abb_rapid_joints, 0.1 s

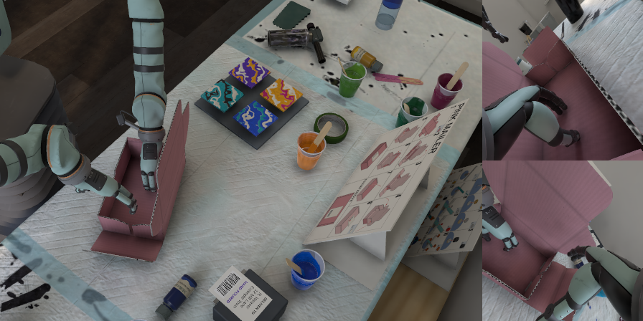R joints 105 68 -110 126 77 -63 110, 443 -178 169, -18 4 -98, 98 0 -19, 81, tips 11 -17 99, 18 104 95, 4 104 97. L joints 99 25 -127 86 8 -3 96, 467 -16 15, 0 0 -100, -33 94 0, 40, tips 12 -13 104, 18 -66 105, 3 -66 105. Torso joints 247. Base. Camera 818 -623 1089, -11 56 -82, 96 26 5
T_ROB_R: MoveAbsJ [105.0,68.4,-110.3,125.8,76.8,-63.2,110.1], vmax, fine, tool0;
T_ROB_R: g_MoveTo 80.6;
T_ROB_R: Set_thumb [10.5,-17.3,99.3];
T_ROB_R: Set_index [17.9,103.5,95.3];
T_ROB_R: Set_middle [3.7,103.5,96.6];
T_ROB_L: MoveAbsJ [98.6,24.8,-127.0,86.4,8.3,-2.5,96.5], vmax, fine, tool0;
T_ROB_L: g_MoveTo 39.7;
T_ROB_L: Set_thumb [12.4,-13.3,104.4];
T_ROB_L: Set_index [17.7,-65.5,105.2];
T_ROB_L: Set_middle [3.4,-65.6,105.1];
Set_torso [247.5];
Set_base [0.0,0.0,0.0];

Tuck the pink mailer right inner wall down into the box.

T_ROB_R: MoveAbsJ [100.4,77.2,-108.2,125.7,67.6,-51.7,100.1], vmax, fine, tool0;
T_ROB_R: Set_thumb [12.9,-13.6,101.7];
T_ROB_R: Set_index [17.9,90.5,103.3];
T_ROB_R: Set_middle [3.7,91.5,103.6];
T_ROB_L: MoveAbsJ [97.5,24.6,-126.8,85.6,8.0,-2.6,96.1], vmax, fine, tool0;
T_ROB_L: g_MoveTo 41.4;
T_ROB_L: Set_thumb [14.1,-13.5,104.8];
T_ROB_L: Set_index [17.0,-67.1,105.6];
T_ROB_L: Set_middle [3.3,-66.8,105.8];
